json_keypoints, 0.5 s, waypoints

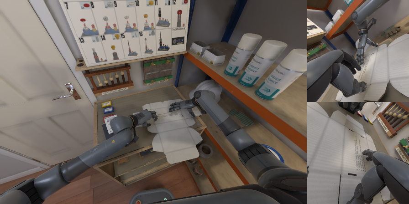R 583 -281 13, 5 -4 -100, 39 92 -2, 96, tips 18 -31 113, 33 140 100, 6 142 112, -21 141 101. L 496 -41 84, 24 -34 -91, -52 74 -42, 33, tips 20 -25 123, 26 -75 124, 6 -75 124, -13 -40 67. Base. Head -7 47. Camera 126 -9 653, 68 -8 -73, -12 -99 0
{"right": {"points": [576.8, -275.9, 132.3, 560.5, -334.0, 13.4, 606.2, -227.5, 11.6], "thumb": [17.7, -30.6, 113.3], "index": [32.9, 139.7, 99.9], "middle": [5.6, 141.7, 112.0], "ring": [-21.5, 141.0, 100.6]}, "left": {"points": [466.5, -0.5, 192.7, 481.6, -21.5, 72.5, 509.4, -61.1, 94.8], "thumb": [19.6, -25.0, 123.0], "index": [26.1, -74.6, 124.3], "middle": [5.6, -75.0, 124.1], "ring": [-13.1, -40.3, 67.2]}, "base": [0.0, 0.0, 0.000], "head": [-0.121, 0.819]}

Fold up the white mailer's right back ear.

{"right": {"points": [575.5, -277.7, 120.1, 557.0, -335.8, 1.6, 603.2, -229.4, -0.9], "thumb": [19.4, -30.9, 112.7], "index": [33.4, 139.8, 99.6], "middle": [5.6, 134.4, 117.6], "ring": [-21.1, 141.0, 100.7]}, "left": {"points": [466.7, 20.5, 149.4, 479.6, 1.4, 27.9, 510.8, -42.8, 52.8], "thumb": [16.8, -19.3, 122.9], "index": [26.0, -74.8, 124.4], "middle": [5.6, -75.1, 124.2], "ring": [-13.1, -39.5, 66.7]}, "base": [0.0, 0.0, 0.001], "head": [-0.124, 0.817]}
